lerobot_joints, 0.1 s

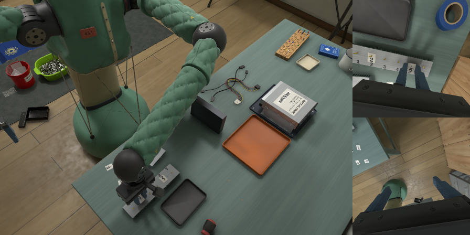R joints -6 118 16 115 118 -86 30, 593 -502 249, 0 0 -100, 0 -100 0, 110. L joints 101 3 -103 71 99 -80 79, 859 -212 38, 8 2 -100, 21 -98 0, 20. Torso joints 477. Camera 1177 -319 919, -47 35 -81, 57 82 3
{"right_j1.pos": -6.0, "right_j2.pos": 117.8, "right_j3.pos": 15.9, "right_j4.pos": 115.4, "right_j5.pos": 118.3, "right_j6.pos": -85.6, "right_j7.pos": 29.8, "right_grip.pos": 100, "left_j1.pos": 100.6, "left_j2.pos": 2.5, "left_j3.pos": -103.2, "left_j4.pos": 71.4, "left_j5.pos": 99.2, "left_j6.pos": -80.2, "left_j7.pos": 79.4, "left_grip.pos": 18, "t1.pos": 477.4}

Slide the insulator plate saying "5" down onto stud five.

{"right_j1.pos": -5.9, "right_j2.pos": 117.7, "right_j3.pos": 15.8, "right_j4.pos": 115.5, "right_j5.pos": 118.2, "right_j6.pos": -85.6, "right_j7.pos": 29.8, "right_grip.pos": 100, "left_j1.pos": 100.0, "left_j2.pos": 2.4, "left_j3.pos": -102.9, "left_j4.pos": 70.6, "left_j5.pos": 99.9, "left_j6.pos": -80.7, "left_j7.pos": 78.7, "left_grip.pos": 17, "t1.pos": 477.4}
